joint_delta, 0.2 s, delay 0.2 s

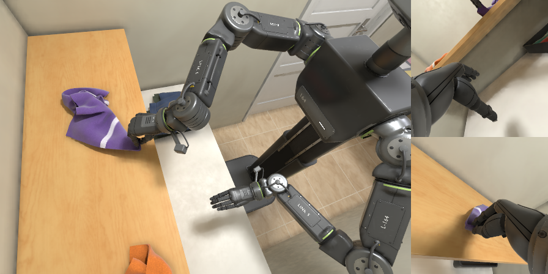R joints 102 12 -108 70 53 -72 89, 696 -57 467, 24 -8 -97, 91 -33 26, 0, tips 12 32 105, 21 43 106, 6 43 107, -8 35 48, -18 35 43. L joints 39 52 -87 123 -30 -68 96, 467 143 252, 53 -5 -85, -84 7 -53, 81, tips 13 11 103, 18 -89 104, 3 -89 106, -11 -90 102, -23 -88 86. Torso joints 941. Base. Camera 667 218 980, -27 -40 -87, -93 33 14

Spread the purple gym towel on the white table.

R545557497576473537472500t507543470i492477487m497476483r500500500l500500500 Lt500500500i500500500m500500500r500500500l500500500 B500500500
